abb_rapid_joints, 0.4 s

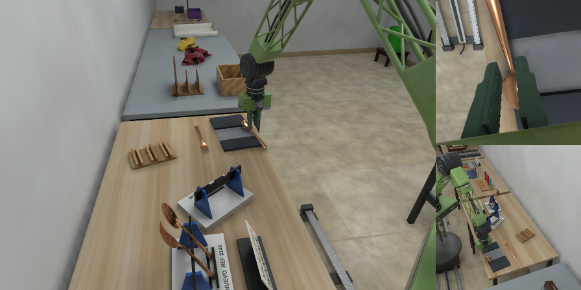R joints 16 40 108 0 32 -168, 789 -212 36, 0 0 -100, 47 88 0, 17. Torso joints 565. Base. Camera 247 581 582, 56 -62 -55, -74 -67 -1
MoveAbsJ [16.2,39.9,108.3,0.1,31.9,-168.1], vmax, fine, tool0;
g_MoveTo 17.0;
Set_torso [565.3];
Set_base [0.0,0.0,0.0];

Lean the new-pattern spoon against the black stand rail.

MoveAbsJ [16.2,40.0,108.4,0.1,31.7,-168.1], vmax, fine, tool0;
Set_base [0.1,-0.1,0.0];
